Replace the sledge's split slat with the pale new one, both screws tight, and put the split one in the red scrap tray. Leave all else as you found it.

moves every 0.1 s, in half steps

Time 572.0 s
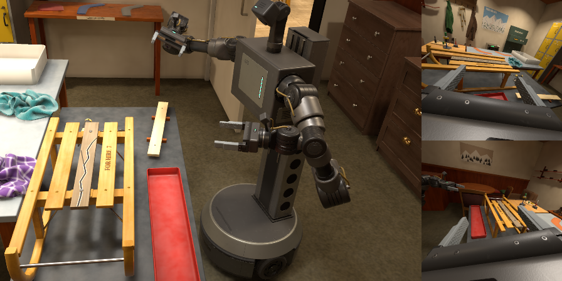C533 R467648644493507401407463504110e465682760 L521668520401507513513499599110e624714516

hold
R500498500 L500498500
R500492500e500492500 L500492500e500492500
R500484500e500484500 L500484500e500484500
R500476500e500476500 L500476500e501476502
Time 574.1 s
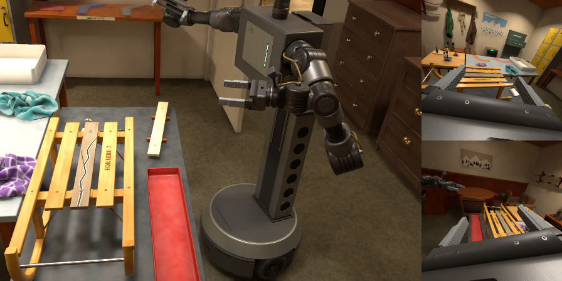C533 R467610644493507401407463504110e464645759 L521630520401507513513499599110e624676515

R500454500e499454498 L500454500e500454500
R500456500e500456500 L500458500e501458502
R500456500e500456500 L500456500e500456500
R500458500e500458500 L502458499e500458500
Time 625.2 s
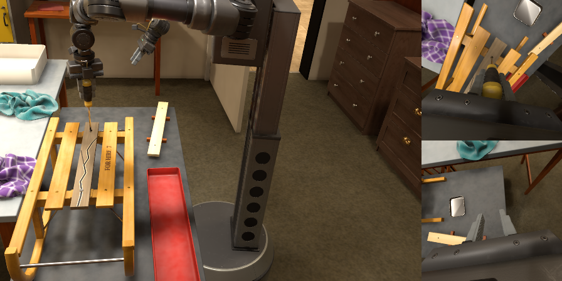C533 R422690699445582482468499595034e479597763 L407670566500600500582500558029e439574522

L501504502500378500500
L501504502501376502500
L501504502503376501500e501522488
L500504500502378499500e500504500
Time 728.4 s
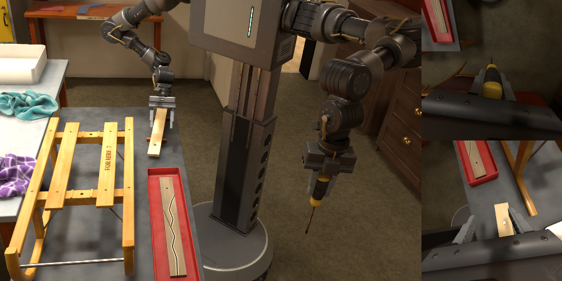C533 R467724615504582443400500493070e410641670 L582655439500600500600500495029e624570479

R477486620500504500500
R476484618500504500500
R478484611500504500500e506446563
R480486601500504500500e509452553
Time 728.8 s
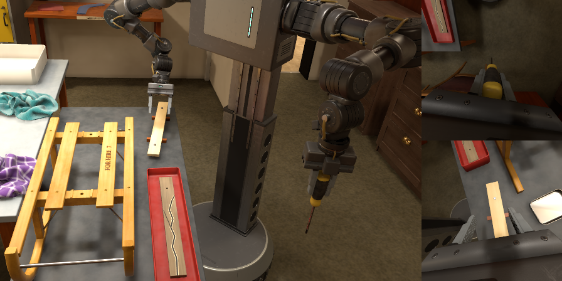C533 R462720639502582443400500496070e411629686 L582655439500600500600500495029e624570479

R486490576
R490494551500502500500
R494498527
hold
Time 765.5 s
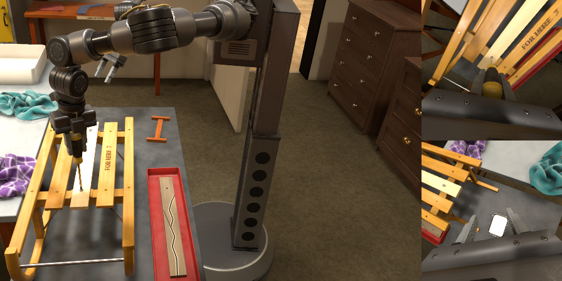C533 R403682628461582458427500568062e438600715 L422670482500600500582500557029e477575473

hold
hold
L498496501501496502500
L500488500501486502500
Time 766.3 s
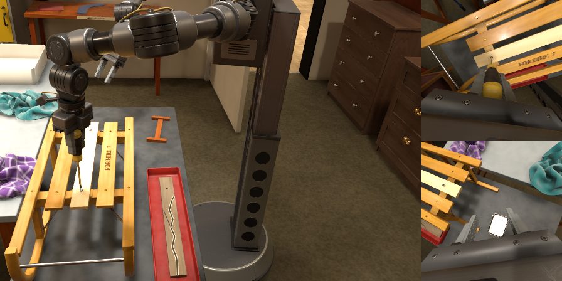C533 R403682628461582458427500568062e438600715 L422669483500600500528500596029e478577472

L500500500500380500500
L500500500500378500500
L502500499500380500500
L500498500500380500500e500494500
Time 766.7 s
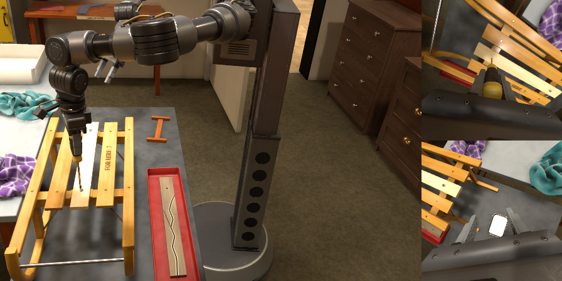C533 R403682628461582458427500568062e438600715 L422669482500600500445500583029e478580471

L501498502500380500500
L499498503500380500500
L501502502500382500500e500500500
L500500500500380500500
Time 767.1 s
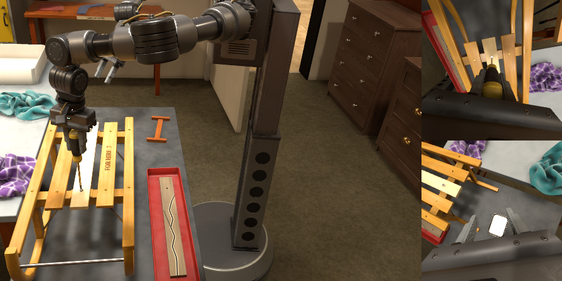C533 R403682628461582458427500568062e438600715 L422669483500600500401500513029e478580471

L500498500500380500500e500498500
L502498499500380500500e500498500
L500498500500380500500e500494500
L500500500500380500500
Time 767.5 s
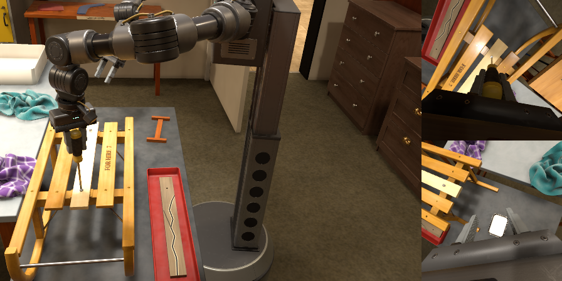C533 R403682628461582458427500568062e439600715 L422669482500600500426500433029e478579471

L500500500500380500500e500498500
L500498500500378500500
L500498500500380500500e500500500
L502500499500382500500e502494499
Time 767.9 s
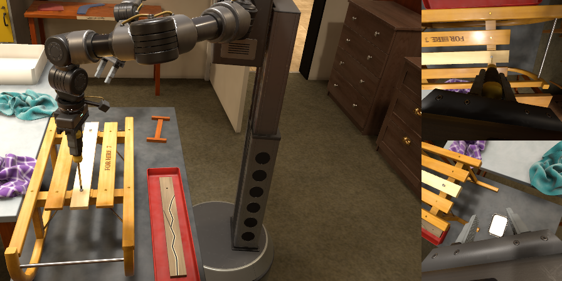C533 R403682628461582458427500568062e439600715 L422669482500600500503500400029e478580471

L501498502501380502500
L501498502501388502500e502502499
L502506499500428500500
L500512500500478500500
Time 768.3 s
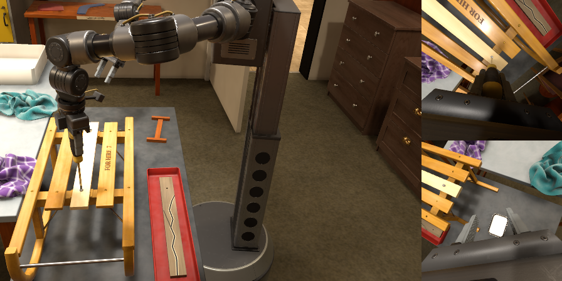C533 R403682628461582458427500568062e438600715 L422670482500600500562500421029e478580471

L500512500500542500500
L500506500500592500500
L500504500500618500500e497486503
L500504500500622500500
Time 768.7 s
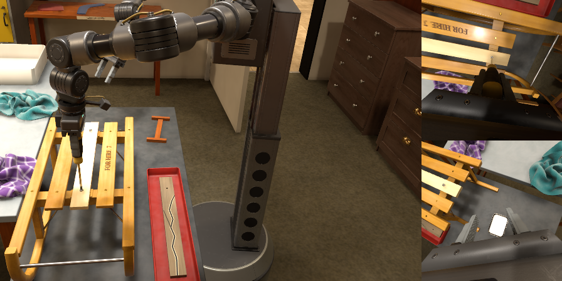C533 R403682628461582458427500568062e439600715 L422670483500600500503500400029e478579472

L500504500500624500500
L500504500500622500500
L500504500500624500500
L500504500498624501500
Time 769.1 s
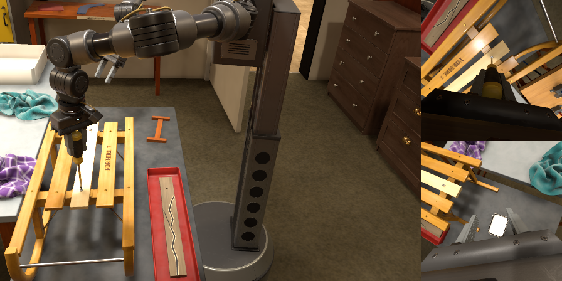C533 R403682628461582458427500568062e438600715 L422670483500600500426500433029e477577472

L500504500498622501500
L500504500500624500500
L497504499500624500500
L497504499500622500500
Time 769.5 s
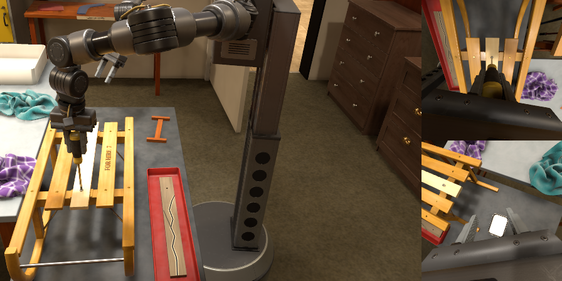C533 R403682628461582458427500568062e438600715 L422670483500600500401500513029e477575473

L500504500498622501500e503508497
L500504500499624503500
L499504498501624502500
L499504498501622502500e500504500
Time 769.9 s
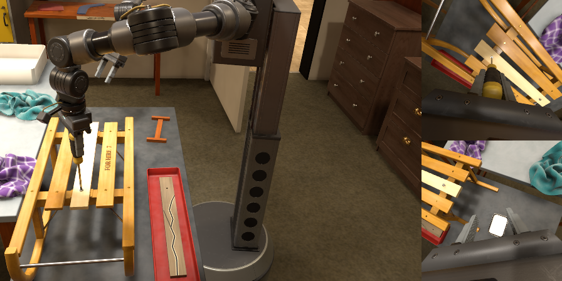C533 R403682628461582458427500568062e439600715 L423670483500600500446500584029e477575473

L497504499500622500500
L497504499500622500500e505508496
L499504498501622502500
L500504500501624502500
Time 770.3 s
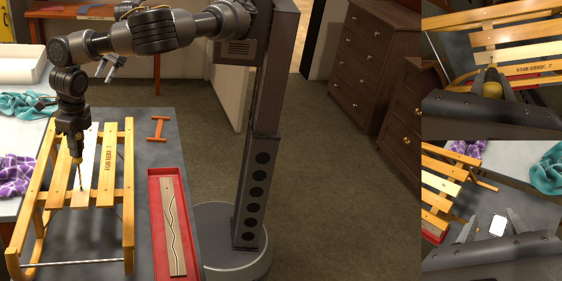C533 R403682628461582458427500568062e438600715 L422670483500600500529500596029e477576473

L500504500501624502500
L498504501501616502500e500506500
L497504499500576500500
hold
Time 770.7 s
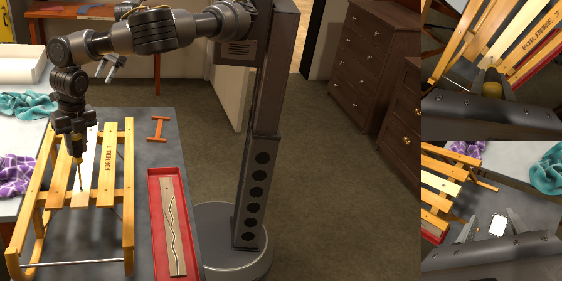C533 R403682628461582458427500569062e438600715 L422670483500600499581500558029e477576473

L500504500501506502500
L500504500
hold
L498496501503498501500
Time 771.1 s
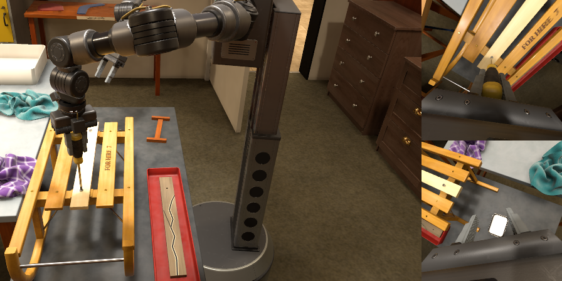C533 R403682628461582458427500568062e438600715 L423670482500600500582500558029e477576472

L498488501500486500500
L498488501500448500500
L501494502500406500500
L503500501501384502500
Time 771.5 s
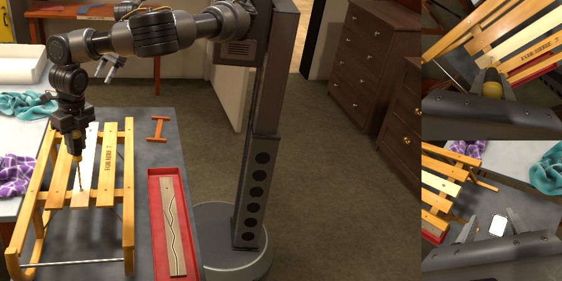C533 R403682628461582458427500568062e438600715 L422669483500600500548500588029e478577472

L500500500501380502500
L502500499500380500500
L500500500500380500500
L500500500500380500500e498506501
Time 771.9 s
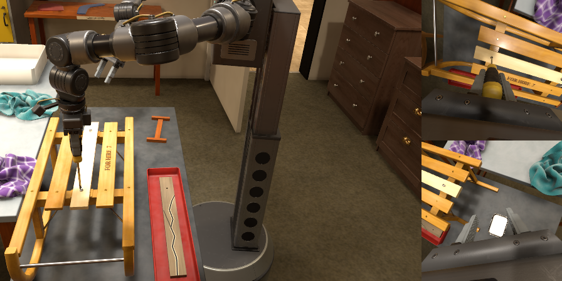C533 R403682628461582458427500568062e438600715 L422669482500600500465500594029e478580471

L501498502500380500500e498494501
L499498503500380500500
L501500502500380500500e500502500
L500500500500378500500e500498500
